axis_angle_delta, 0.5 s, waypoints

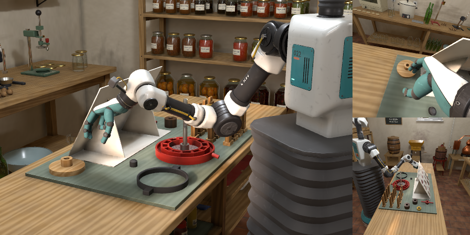R 510 -424 140, 40 19 -90, 45 -89 1, 54, tips 15 13 124, 24 81 126, 6 82 126, -10 40 66, -21 39 60. Base. Camera 867 989 639, -39 -87 -29, -91 41 0

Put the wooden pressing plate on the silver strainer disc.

position: 6.7 -5.8 -3.0; rotation: -0.01 0.01 -1.00 35.7; gripper: 5.4; thumb: -0.1 0.0 0.0; index: 0.0 0.0 0.0; ring: 0.0 0.0 0.0; little: 0.0 0.0 0.0
base: 0.0 0.0 0.0
